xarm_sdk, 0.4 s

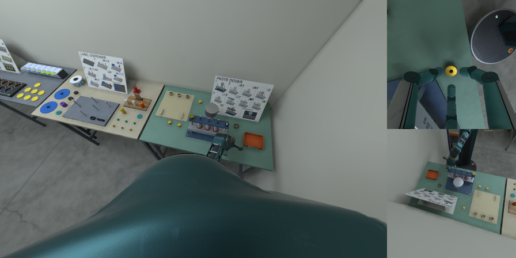R 391 -258 37, 0 1 -100, -37 93 1, 39, tips 0 -28 153, 24 14 152, -24 14 152. Base. Camera 95 -8 902, 49 -6 -87, -12 -99 0
arm.set_servo_cartesian([391.2, -257.8, 37.1, 179.6, 0.0, -158.1])
arm.set_gripper_position(223)
arm.move_thumb(0.0, -27.8, 152.8)
arm.move_index(23.7, 13.7, 152.1)
arm.move_middle(-24.1, 13.9, 152.2)
base.move(0.0, 0.0, 0.0)

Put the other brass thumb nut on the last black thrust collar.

arm.set_servo_cartesian([390.4, -259.2, 21.8, 179.6, 0.0, -158.1])
arm.move_index(23.7, 13.8, 152.0)
arm.move_middle(-24.1, 14.1, 152.1)
